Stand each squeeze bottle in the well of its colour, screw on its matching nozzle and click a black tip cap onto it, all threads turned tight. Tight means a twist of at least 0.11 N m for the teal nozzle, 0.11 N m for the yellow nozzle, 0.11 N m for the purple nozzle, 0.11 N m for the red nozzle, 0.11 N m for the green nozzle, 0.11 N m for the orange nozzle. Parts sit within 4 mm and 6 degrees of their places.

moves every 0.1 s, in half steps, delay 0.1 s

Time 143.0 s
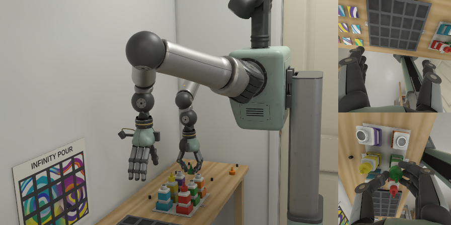C512 R520651653500600500598500483027t500479644i523517646m500524647r477517646e539542712 L479615564500600500538500592126t500576645i523426647m500426647r477426647e488512498

hold
R503498500498500501500
hold
R501498502
hold
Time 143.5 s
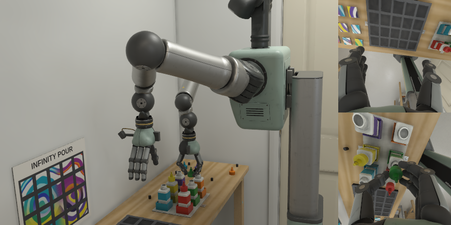C512 R520652651500600500599500486027t500479644i523517646m500524647r477517646e538543712 L479615565500600500538500592126t500576645i523426647m500426647r477426647e488512498

hold
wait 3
R504500502
R505500503
hold
hold
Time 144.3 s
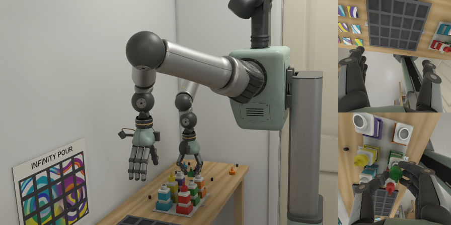C512 R520652652500600500599500486027t500479644i523517646m500524647r477517646e538543712 L479615565500600500538500592126t500576645i523426647m500426647r477426647e488512498

hold
R503506500
R504512499
R504518499t500506499i500499500m500490498r500499500
R504522499
R503518500
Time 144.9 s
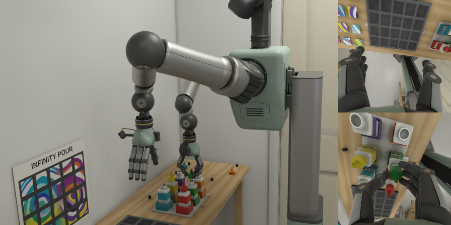C512 R520655652500600500599500486027t500479644i523517646m500524647r477517646e538546712 L479615565500600500538500592126t500576645i523426647m500426647r477426647e488512498

R501510502
R503508500
R504506499
hold
Rt500507498i500499500m500489497r500499500
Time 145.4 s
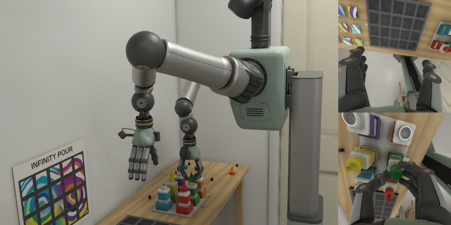C512 R520658652500600500599500486027t500479645i523516646m500524647r477516646e538547711 L479615565500600500538500592126t500576645i523426647m500426647r477426647e488512498

hold
hold
R503500503502532499500e499502498
R504500502502568499500
R504500502500596500500
R504500502500608500500e513518512
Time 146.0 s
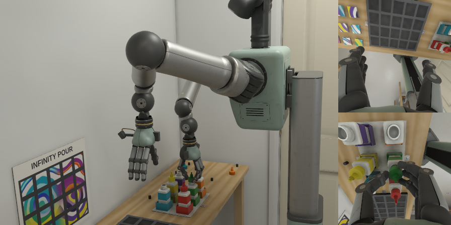C512 R520658652500600500584500446027t500479645i523515646m500524647r477515645e539550712 L479615565500600500538500592126t500576645i523426647m500426647r477426647e488512498

R507502502500616500500
R506500500501616502500
R506500500502618499500e510522505
R506500500500616500500
R504500499500616500500
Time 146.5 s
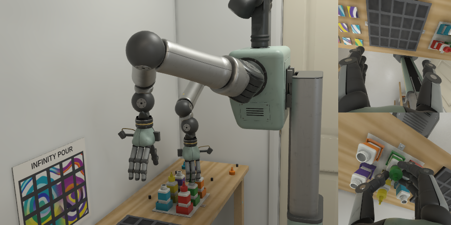C512 R521658652500600500490500401027t500479645i523515646m500524647r477515645e542555714 L479615565500600500538500592126t500576645i523426647m500426647r477426647e488512498

R504502499500616500500e507522499
R504500499502616499500e502512499
R505500496500618500500e493494495
R503500497500618500500
R503500497500612500500e502508499
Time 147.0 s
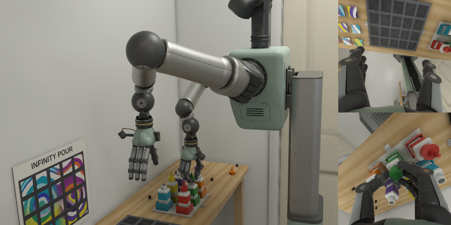C512 R521659651500600500407500463027t500480645i523515646m500524647r477515645e543558714 L479615565500600500538500592126t500576645i523426647m500426647r477426647e488512498

R503500497500600500500
R502500499500578500500
R502500499500544500500
R503500500
hold
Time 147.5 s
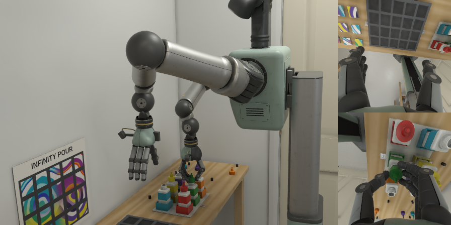C512 R521659651499600500402499520027t500480645i523515646m500524647r477515645e544560714 L479615565500600500538500592126t500576645i523426647m500426647r477426647e488512498

hold
R503500500500502500500t500505499m500492498
R503500500500498500500t500502500m500497500
R503500500500468500500t500499500m500501500
R503500503500432500500i500501500r500501500
R503500503500406500500t500499500i500502500m500501500r500502500e492482497
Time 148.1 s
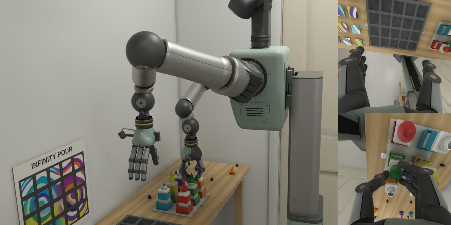C512 R521659651500600500400500504029t500479645i523515646m500526647r477515645e543560714 L479615565500600500538500592126t500576645i523426647m500426647r477426647e488512498

R503498503500390500500t500499500
R501498504500384500500t500497500i500504500m500502500r500504500
R501498502498380501500t500493500i500509501m500506500r500509501e490478495
R501498502498382501500i500509501r500509501
R500498503500382500500i500508501m500503500r500508501
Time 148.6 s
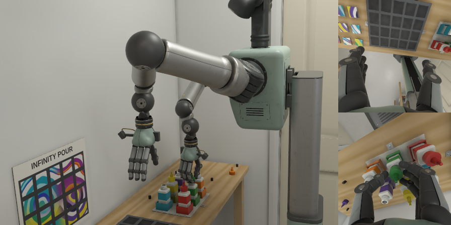C512 R521659651500600500446500416037t500475645i523521646m500529647r477521646e541554713 L479615565500600500538500592126t500576645i523426647m500426647r477426647e488512498

R500498503500382500500m500499499e488476492
R500500500500384500500m500497499
R500498500500382500500m500497499
R500498500500384500500e486476491
R500498500498382501500
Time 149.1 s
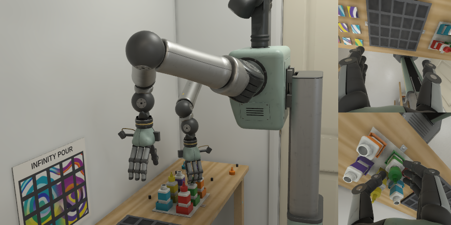C512 R521659652500600501541500409040t500471645i523527647m500529647r477527647e538549712 L479615565500600500538500592126t500576645i523426647m500426647r477426647e488512498

R502498499499380498500m500499500
R503498497499380498500e484472485
R500500497498382501500
R502500499498382501500e492486491 Le498500504
R503498500498384501500e499500498 Le500500503
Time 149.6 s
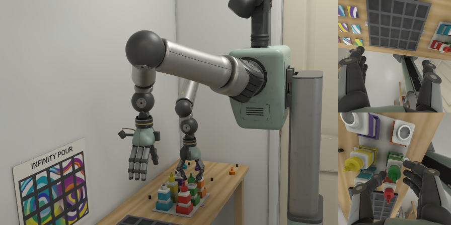C512 R520659651500600500600500508039t500471645i523527647m500528646r477527647e534542708 L479615565500600500538500592126t500576645i523426647m500426647r477426647e488512498

R504498499498384501500
R504498499498382501500e499504498 Le498498504
R504498499500382500500
R504500499500384500500e499502498
R504498499498380501500e503506503 Le497500505
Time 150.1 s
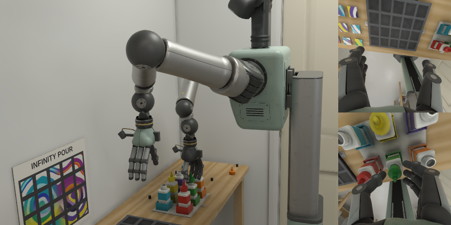C512 R521659651500600501538499592039t500471645i523527647m500528646r477527647e534541707 L479615565500600500538500592126t500576645i523426647m500426647r477426647e488512498

R506498500498384501500
R504500502500384500500e500502500
R504500502500384500500
R504498502498400501500
R503498500498424501500
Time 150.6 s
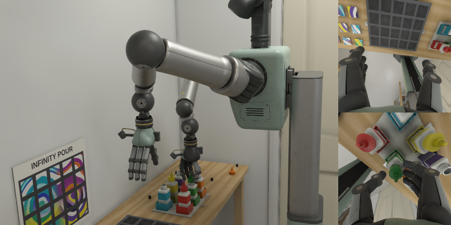C512 R521659651500600501437500578039t500471645i523527647m500528646r477527647e534540707 L479615565500600500538500592126t500576645i523426647m500426647r477426647e488512498

R503500500500458500500
hold
R503498503500498500500
R503498503
hold
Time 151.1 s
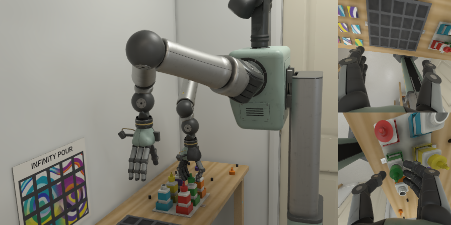C512 R521658651500600500419500558039t500471645i523527647m500528646r477527647e533539706 L479615565500600500538500592126t500576645i523426647m500426647r477426647e488512498

Rt500502500i500498500m500499500r500498500
R500500500t500506500i500495500m500495500r500495500
R498500501i500491500m500492500r500491500
Rt500506500i500495500m500490500r500495500
Rt500506500i500495500m500495500r500495500
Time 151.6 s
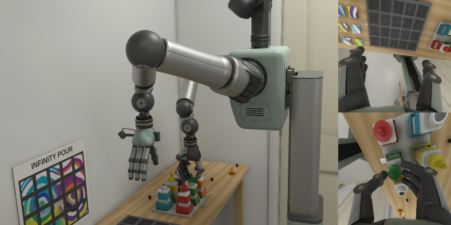C512 R521659651500600500419500558029t500476645i523521647m500522647r477520647e533539706 L479615565500600500538500592126t500576645i523426647m500426647r477426647e488512498

Rt500502499i500499500m500500499r500500499
R503498500500506500500t500505498i500498499m500499499r500499499
R501500502500532500500t500508497i500497499m500496498r500498499
R501500502500564500500m500494498r500497499
R502498499500592500500i500497499m500493498
